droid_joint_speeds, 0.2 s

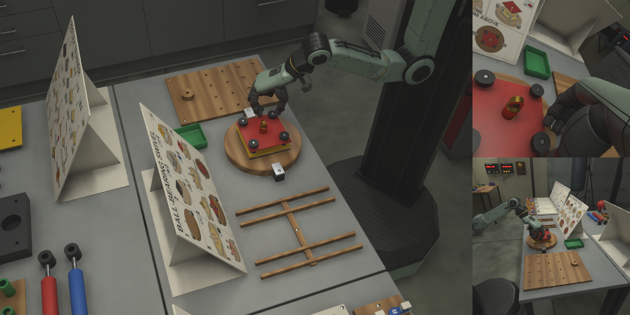R joints 33 -6 123 -16 -83 24, 420 -270 73, 0 0 -100, 50 -87 -1, 33, tips 13 28 149, 30 80 149, 8 80 149, -13 49 80. Torso joints 710. Base. Camera 1275 383 1071, -48 -45 -75, -67 75 -2

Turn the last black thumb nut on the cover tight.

[0.03, -0.16, 0.16, 0.26, 0.13, -0.40, 0.73, 0.000, 0.000, 0.000, 0.000, 0.000, 0.000, 0.000, 0.000, 0.000, 0.000, 0.000, 0.000, 0.000, 0.000, 0.000, 0.00]
